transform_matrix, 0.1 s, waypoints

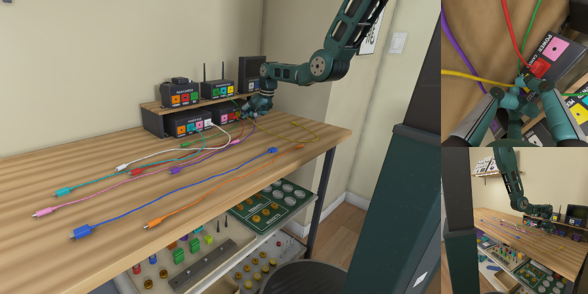R 579 38 34, 68 18 -71, 68 18 71, 16, tips 0 30 107, 9 5 150, -8 5 150. Base. Camera -311 623 370, 81 -41 -42, -45 -89 1
matrix: -0.256 0.685 0.682 0.579 0.967 0.183 0.180 0.038 -0.001 0.706 -0.709 0.034; gripper: 0.016; thumb: 0.000 0.030 0.107; index: 0.009 0.005 0.150; middle: -0.008 0.005 0.150
base: 0.000 0.000 0.000

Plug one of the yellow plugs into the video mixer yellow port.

matrix: -0.256 0.685 0.682 0.578 0.967 0.183 0.180 0.037 -0.001 0.705 -0.709 0.034; gripper: 0.019; thumb: 0.000 0.029 0.106; index: -0.010 -0.006 0.137; middle: 0.010 -0.006 0.136
